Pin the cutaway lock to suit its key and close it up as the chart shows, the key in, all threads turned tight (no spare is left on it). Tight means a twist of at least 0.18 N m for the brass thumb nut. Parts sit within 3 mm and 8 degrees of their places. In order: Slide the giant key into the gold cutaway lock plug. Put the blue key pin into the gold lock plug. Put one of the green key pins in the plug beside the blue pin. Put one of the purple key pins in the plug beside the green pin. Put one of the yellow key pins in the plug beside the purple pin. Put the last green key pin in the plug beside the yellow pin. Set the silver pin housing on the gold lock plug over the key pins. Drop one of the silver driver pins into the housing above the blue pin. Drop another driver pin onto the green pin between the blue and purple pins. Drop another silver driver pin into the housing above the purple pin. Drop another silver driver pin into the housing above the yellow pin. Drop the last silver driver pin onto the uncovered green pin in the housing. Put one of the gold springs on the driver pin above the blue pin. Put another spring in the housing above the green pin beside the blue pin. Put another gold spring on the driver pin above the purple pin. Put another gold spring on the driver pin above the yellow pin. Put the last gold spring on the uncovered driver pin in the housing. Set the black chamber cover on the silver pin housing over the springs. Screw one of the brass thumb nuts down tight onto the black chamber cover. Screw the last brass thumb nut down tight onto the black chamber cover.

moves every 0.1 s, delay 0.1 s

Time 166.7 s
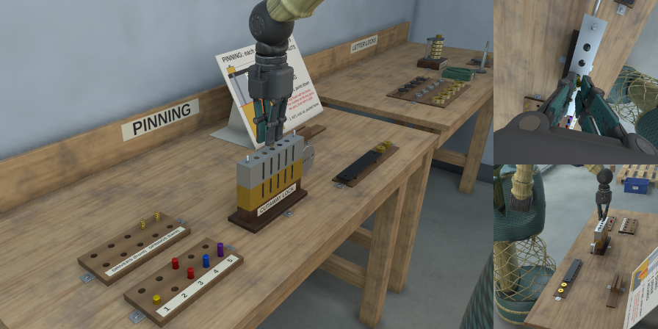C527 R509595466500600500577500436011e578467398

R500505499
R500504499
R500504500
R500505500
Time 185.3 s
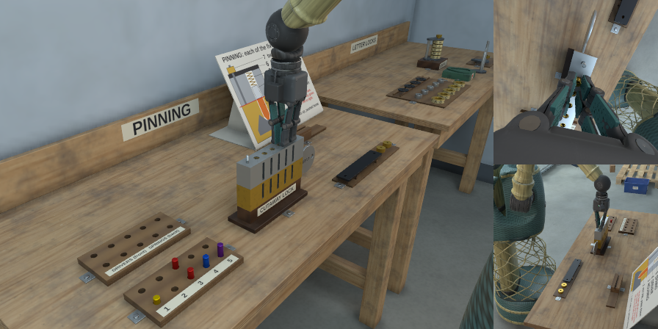C527 R518600477500600500577500436011e578468405

R500499499500500500509
hold
hold
R500500500
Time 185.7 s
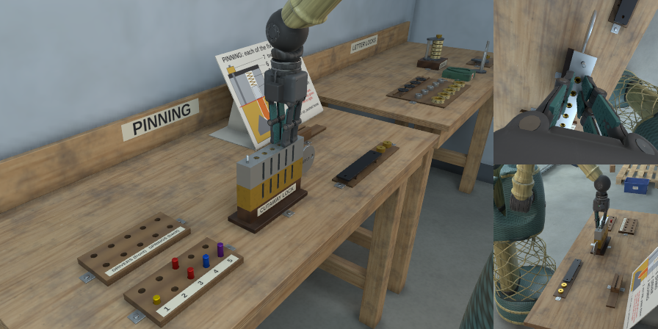C527 R518600477500600500577500436020e579468404

R500498500
R500489500
R501479500500500500540
R507470503500500500540e507495482
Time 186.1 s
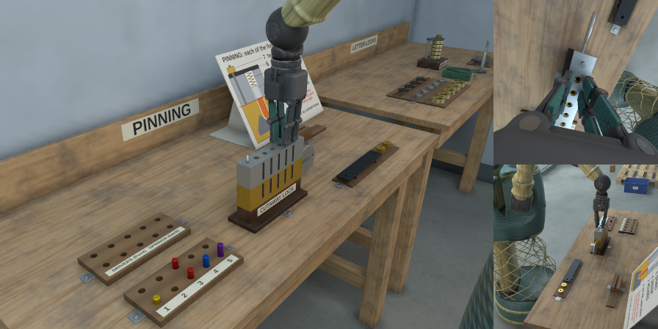C527 R518600477500600500577500436020e579467404

R514468508500500500536e499495475
R525482515e498498485
R534501522e499500500
R539517525e489503506
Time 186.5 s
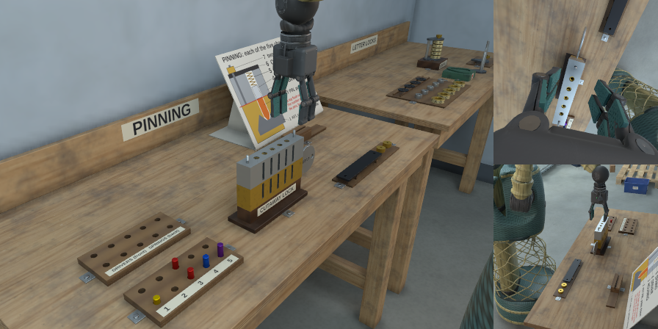C527 R523587480500600500577500437062e581466396

R539524524e475506506
R536526522e469509508
R536527522e467512512
R538528524e470513517
